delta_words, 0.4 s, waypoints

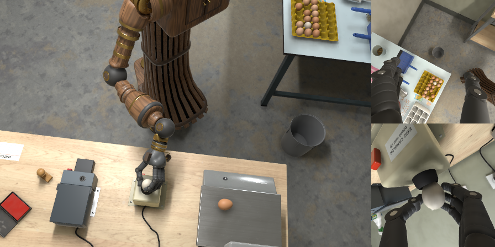R -79 1307 341, -30 47 -83, 80 -36 -49, 33, tips 0 -25 144, 23 25 147, 0 25 147, -23 21 145. L 880 940 1200, 20 90 -39, -95 8 -31, 126, tips 0 76 145, 23 -74 147, 0 -74 147, -23 -74 147. Camera 2321, 5 91 42, 100 -6 0

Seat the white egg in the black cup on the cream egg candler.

R left 2 down 3 away 1 tipaway 0 close 15t500506498i500495499m500495499r500500500 L left 1 tipaway 0
